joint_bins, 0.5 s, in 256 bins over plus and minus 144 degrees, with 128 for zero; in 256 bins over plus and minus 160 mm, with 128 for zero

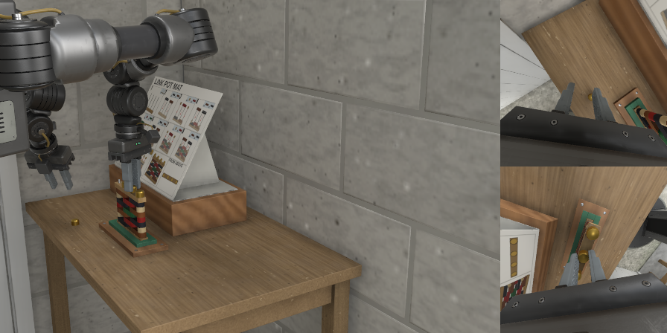R joints 93 11 -110 100 -71 -1 82, 482 -84 146, 0 0 -100, -99 -12 0, 20. L joints 94 8 -129 119 -72 -36 43, 480 173 108, 44 16 -88, 35 -94 1, 34. Torso joints 774. Camera -582 -1118 589, 81 53 -26, 54 -84 -1

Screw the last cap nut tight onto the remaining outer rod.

128 128 128 128 127 128 148 21 128 128 128 128 128 128 128 79 127
